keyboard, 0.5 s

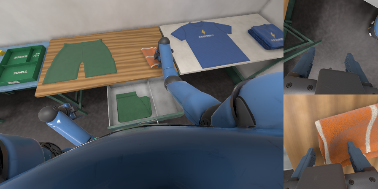R 142 689 651, -5 99 16, -32 -16 93, 74. L -442 671 191, -7 95 32, 48 31 -82, 70. Base. Camera 894, 0 90 43, 100 0 0

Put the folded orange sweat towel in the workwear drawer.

R> f18 w2
